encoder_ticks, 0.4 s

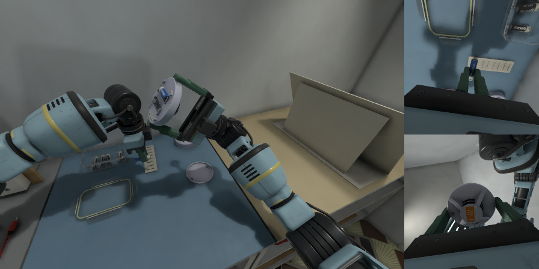R joints 79 1 -35 74 -29 65 14, 513 74 321, -32 72 61, -26 56 -79, 99. L joints 110 33 -75 83 -101 95 -28, 602 197 81, 6 -2 -100, 97 24 6, 12. Torso joints 376. Base. Camera 212 0 472, 79 0 -61, 0 -100 0
2944,2058,1649,2892,1723,2789,2202,99,3297,2421,1199,2987,897,3134,1727,12,376,0,0,2048

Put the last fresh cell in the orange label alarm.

2944,2058,1649,2892,1723,2789,2202,89,3309,2558,1258,3200,928,3105,1637,0,376,0,0,2048
